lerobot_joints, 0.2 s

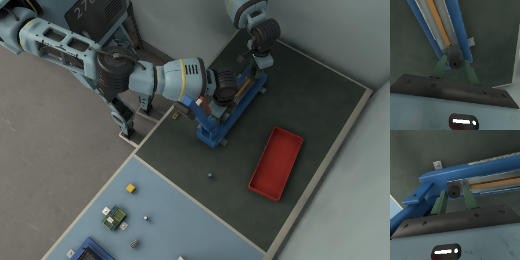R joints 89 -4 -105 34 -86 75 43, 583 -51 89, 0 -5 -100, 7 100 -5, 37. L joints 77 14 -70 45 -115 84 -100, 603 182 87, 1 0 -100, -78 62 -1, 37. Torso joints 510. Base. Camera 773 -463 1055, -23 31 -92, 85 52 -4
{"right_j1.pos": 88.7, "right_j2.pos": -3.9, "right_j3.pos": -105.3, "right_j4.pos": 34.2, "right_j5.pos": -86.4, "right_j6.pos": 75.1, "right_j7.pos": 43.3, "right_grip.pos": 34, "left_j1.pos": 77.3, "left_j2.pos": 13.7, "left_j3.pos": -70.2, "left_j4.pos": 44.7, "left_j5.pos": -115.0, "left_j6.pos": 83.9, "left_j7.pos": -100.2, "left_grip.pos": 34, "t1.pos": 509.9, "forward.pos": 0.0, "left.pos": 0.0, "turn_left.pos": 0.0}

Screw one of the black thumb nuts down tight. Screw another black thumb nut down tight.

{"right_j1.pos": 88.5, "right_j2.pos": -3.9, "right_j3.pos": -104.9, "right_j4.pos": 33.9, "right_j5.pos": -86.9, "right_j6.pos": 75.2, "right_j7.pos": 16.1, "right_grip.pos": 34, "left_j1.pos": 76.6, "left_j2.pos": 13.4, "left_j3.pos": -68.6, "left_j4.pos": 44.6, "left_j5.pos": -116.7, "left_j6.pos": 84.4, "left_j7.pos": -72.9, "left_grip.pos": 34, "t1.pos": 510.0, "forward.pos": -0.1, "left.pos": -0.1, "turn_left.pos": 0.0}
